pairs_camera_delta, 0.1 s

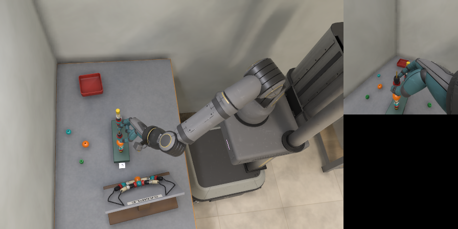R -167 66 1054, -73 41 54, -22 -90 38, 16, tips 13 19 104, 13 60 105, 6 36 62. Base. Camera 1959, 11 -42 -90

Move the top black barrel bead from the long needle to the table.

position x=-1 y=+0 z=-1 grip=-6 thumb thumb_x=+0 thumb_y=+4 thumb_z=+0 index index_x=+0 index_y=-4 index_z=+0 middle middle_x=+0 middle_y=+0 middle_z=+0 | base forward=+0 left=+0 turn_left=+0.0
